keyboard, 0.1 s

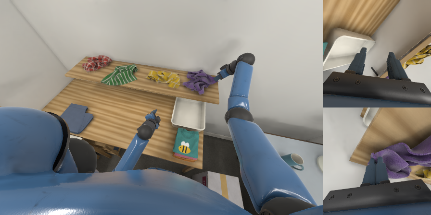R 392 521 617, -18 88 43, -86 7 -51, 5. L -36 646 389, 20 57 79, -36 -71 60, 50. Base. Camera 1716, 0 82 57, 100 0 0

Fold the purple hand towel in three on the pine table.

R> a2 r12 s2 i2 q1 l1
